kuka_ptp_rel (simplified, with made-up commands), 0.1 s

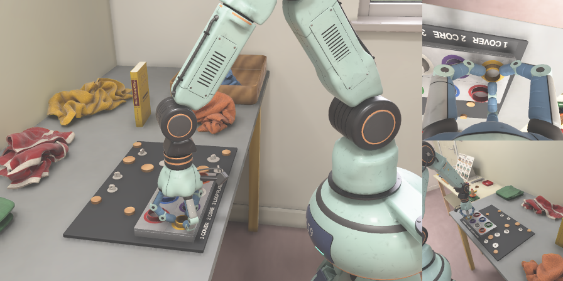R joints -3 18 120 -1 34 -41, 397 20 35, 0 0 -100, 71 71 0, 28, tips 0 -22 132, 19 10 132, -19 10 131. Torso joints 279. Base. Camera 484 840 633, -17 -88 -44, -98 20 -3

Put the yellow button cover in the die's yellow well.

GRIP(25.3)
SET_thumb({thumb_x 0.0, thumb_y -3.0, thumb_z 0.6})
SET_index({index_x 4.5, index_y 3.0, index_z 2.5})
SET_middle({middle_x -4.5, middle_y 2.9, middle_z 1.5})
